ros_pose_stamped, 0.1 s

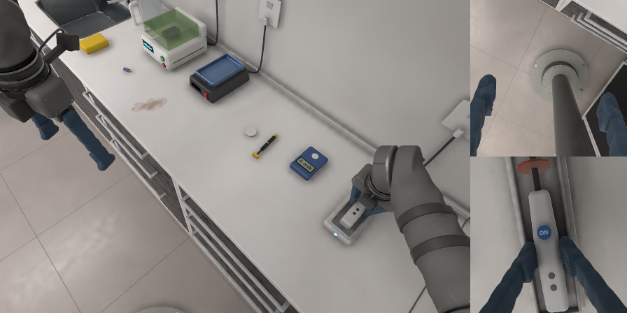R 669 -381 913, 25 -8 -97, -31 -95 0, 26. L 381 168 1144, 0 0 -100, 0 -100 0, 124. Camera 242 -224 1571, 50 25 -83, 47 -88 2
right_pose: {position: {x: 0.6694, y: -0.3812, z: 0.9126}, orientation: {x: 0.979, y: -0.158, z: 0.128, w: 0.019}}
right_gripper: {position: 0.0261}
left_pose: {position: {x: 0.3806, y: 0.1677, z: 1.1444}, orientation: {x: 1.000, y: 0.000, z: 0.000, w: 0.000}}
left_gripper: {position: 0.1240}

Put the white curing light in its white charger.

right_pose: {position: {x: 0.6696, y: -0.3811, z: 0.9118}, orientation: {x: 0.980, y: -0.154, z: 0.128, w: 0.019}}
right_gripper: {position: 0.0502}
left_pose: {position: {x: 0.3805, y: 0.1677, z: 1.1444}, orientation: {x: 1.000, y: 0.000, z: 0.000, w: 0.000}}
